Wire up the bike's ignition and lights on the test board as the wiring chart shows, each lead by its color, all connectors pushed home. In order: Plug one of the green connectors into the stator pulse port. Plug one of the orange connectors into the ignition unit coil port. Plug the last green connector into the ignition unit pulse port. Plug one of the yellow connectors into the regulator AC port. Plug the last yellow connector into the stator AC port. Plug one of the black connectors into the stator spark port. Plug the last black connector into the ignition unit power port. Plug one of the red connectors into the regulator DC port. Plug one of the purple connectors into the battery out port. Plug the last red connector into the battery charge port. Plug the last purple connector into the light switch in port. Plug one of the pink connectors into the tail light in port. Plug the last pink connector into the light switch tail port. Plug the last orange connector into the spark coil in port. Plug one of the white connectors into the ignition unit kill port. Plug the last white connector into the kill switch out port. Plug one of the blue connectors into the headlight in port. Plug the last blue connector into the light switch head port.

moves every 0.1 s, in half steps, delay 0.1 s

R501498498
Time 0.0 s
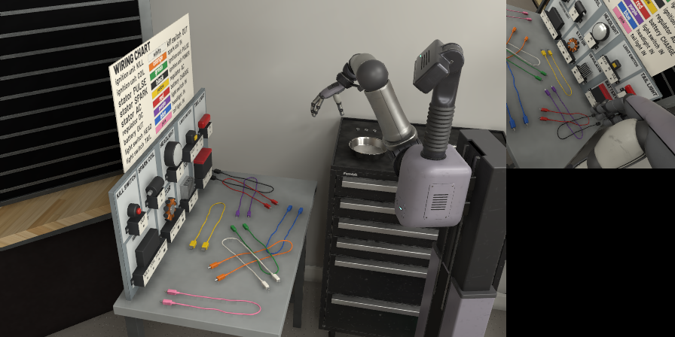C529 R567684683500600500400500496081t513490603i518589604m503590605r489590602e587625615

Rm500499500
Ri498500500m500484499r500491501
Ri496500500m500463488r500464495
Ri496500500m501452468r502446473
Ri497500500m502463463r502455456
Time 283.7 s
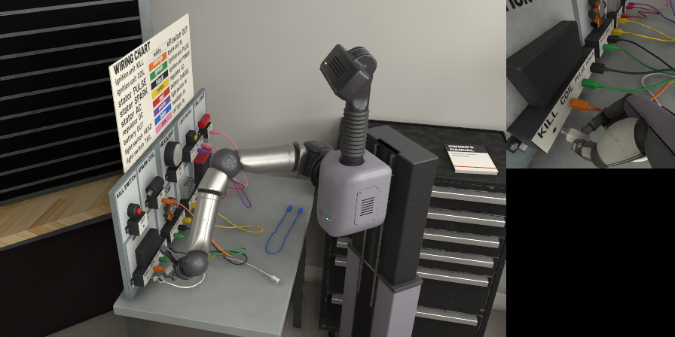C529 R431764557424564498522529593002t514530604i513551605m506538553r492536547e482679583

R491488503490490465500
R491490503
R491494501
R494498500
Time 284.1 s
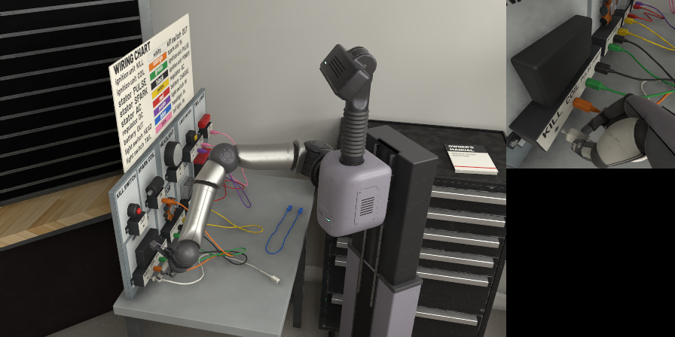C529 R430763557435576492523530593002t514530604i513551605m506538553r492536547e480677588

R493498502
R492498504
R491498503
R491498501
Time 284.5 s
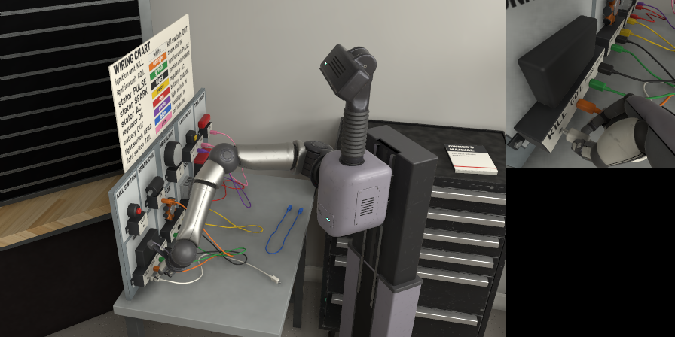C529 R428763558436576491523530593002t514530604i513551605m506538553r492536547e480678588

hold
Rt502509498i502490497
Rt502511497i502488496
Rt502513496i502486495
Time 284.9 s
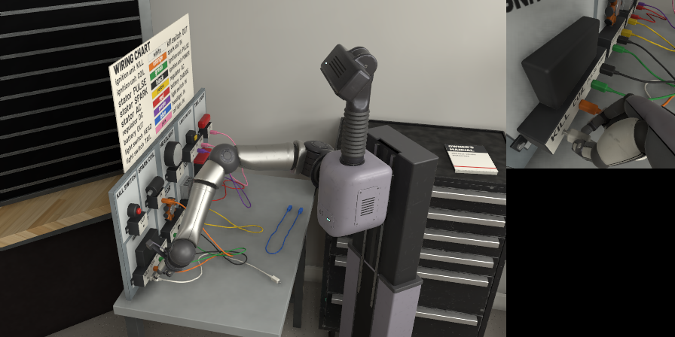C529 R427763558436576491523530593002t513530604i513551605m506538553r492536547e480678588

Rt503515495i503485494
Rt503517494i503483493
Rt504522491i504478490
R496498499500502500500t505532482i506468481
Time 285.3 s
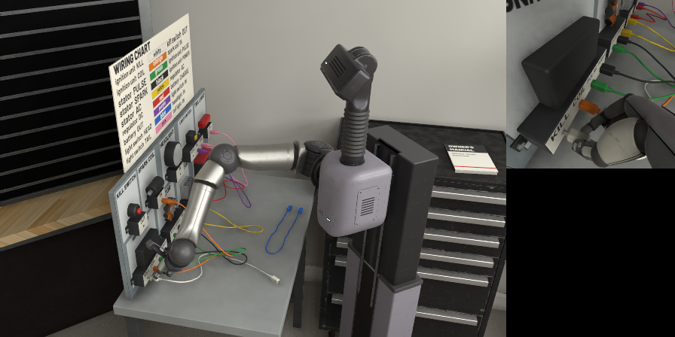C529 R427763558436576491523530593001t513530604i513550605m506538553r492536547e480678588

R495500496498506499500t506534480i508467479
R491500495499508497500i507466479
R489500494499510497500
R487500496499510497500
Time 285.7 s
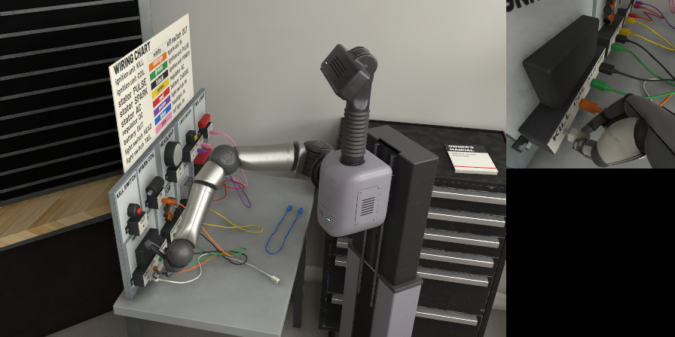C529 R427763557436577493526530592000t513532604i513550605m506538553r492536547e480679588

R484500497499510497500
hold
hold
hold
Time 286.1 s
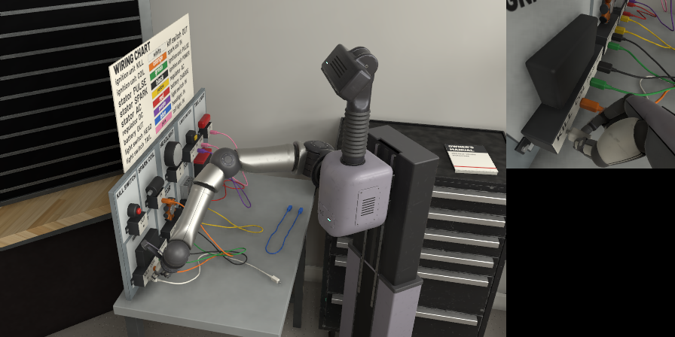C529 R426763557437578495531530590000t513532604i513551605m506538553r492536547e480681586

R489500501
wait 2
R487500500
R483502501
R479502500
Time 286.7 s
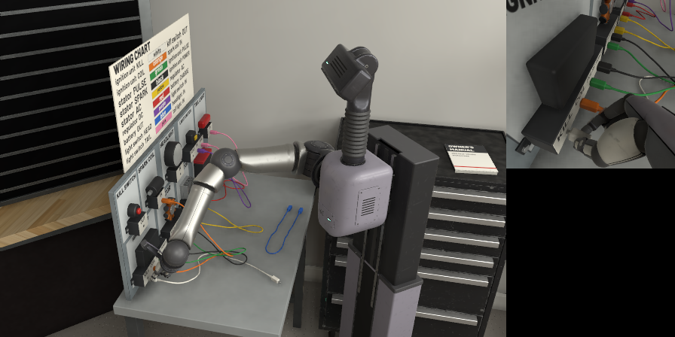C529 R426763557438578496531530590000t513532603i513551605m506538553r492536547e480681586

R477502501t507531482i508465478
hold
Rt506532480
hold
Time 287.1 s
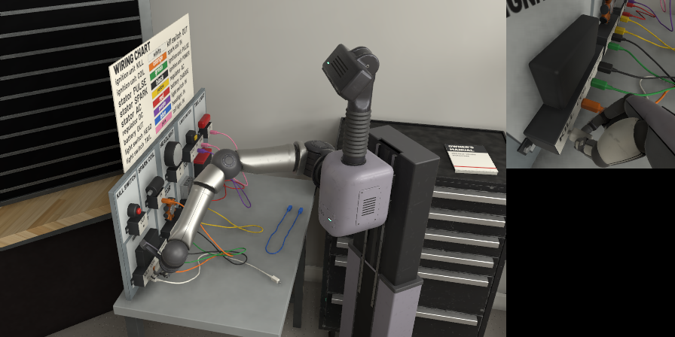C529 R426763557438578496531530590000t512533603i513551605m506538553r492536547e481682586

hold
hold
hold
Rt506529484i507465480
